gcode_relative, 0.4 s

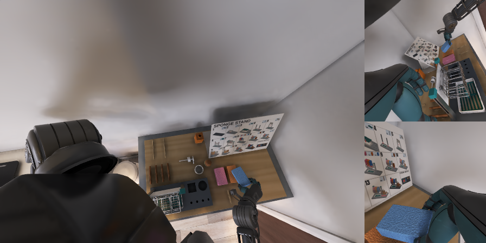R 437 -223 122, 24 18 -95, 93 -32 17, 49, tips 15 15 125, 24 79 126, 6 79 125, -10 41 61. L -78 74 270, 20 2 -98, -98 8 -20, 52, tips 15 -13 125, 23 -81 126, 7 -80 125, -10 -40 66. Base. Camera 197 45 887, 25 30 -92, 77 -64 0

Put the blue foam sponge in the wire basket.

T1 G91 G1 X-75.4 Y16.0 Z25.2 A-26.8 B0.3 C11.2 S33.0
T1 M100 (index) -0.9 -1.0 0.1
T2 G91 G1 X0.0 Y0.0 Z0.0 A0.0 B0.0 C0.0 S52.3
